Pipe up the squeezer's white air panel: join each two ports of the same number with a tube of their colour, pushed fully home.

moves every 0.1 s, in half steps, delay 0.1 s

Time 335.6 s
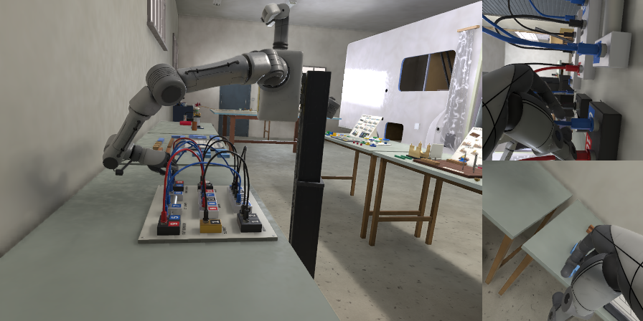C511 R554522756500600500405500469012t516531622i518571624m507547580r489543571e626507709 L435577558545562564411525538009t517467622i518431623m507453578r489457570e441492505

Li500501500
L499492494498500501500t500499500m500500501
L490478480498498501500
L481462467494490505500e507460474
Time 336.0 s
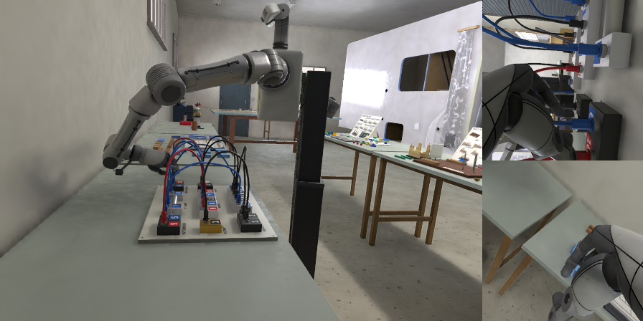C511 R554522756500600500405500469012t516531622i518571624m507547580r489543571e626507709 L435576558545563564411525538013t516470622i518429624m507453580r489456572e441491505

L479446459485478510500e517436453
L485440461478468514500e527420442
L493444472471458514500e539420435
L498452483469452514500
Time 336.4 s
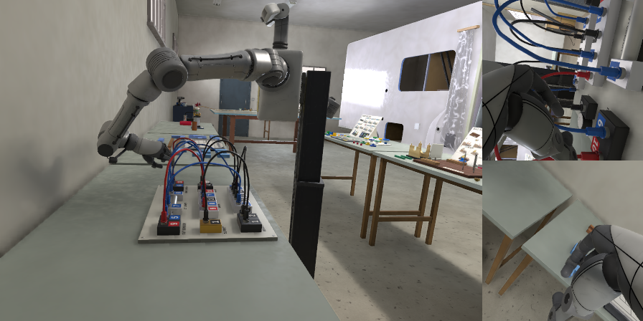C511 R554522756500600500405500469012t516531622i518571624m507547580r489543571e626507709 L430567550531572563405522522012t516469622i518429624m507453580r489456572e445479496

L504458494468450512500
L506462499468448507500
L510468502469446505500
L513470498471446501500
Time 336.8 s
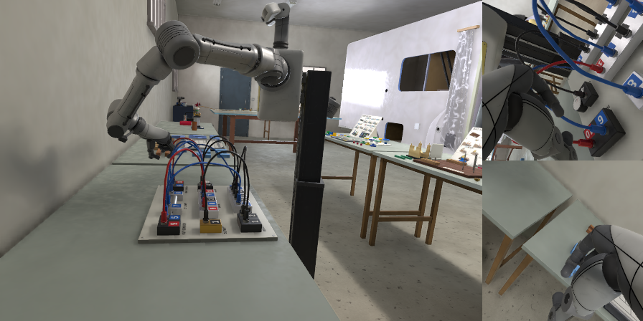C511 R554522756500600500405500469012t516531622i518571624m507547580r489543571e626507709 L429558548502587549403513481012t516469622i518429624m507453580r489456572e455464484

L515466490475444499500
L519464479476444497500
L522462469479442493500
L526460458482440491500
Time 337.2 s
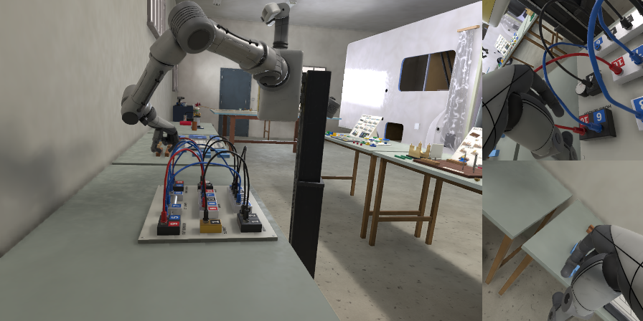C511 R554522756500600500405500469012t516531622i518571624m507547580r489543571e626507709 L431552545487596526420505441012t516469622i518429624m507453580r489456572e466453476

L530458444484440490500
L534454429488440490500
L538452416492438488500
L541450403494438488500
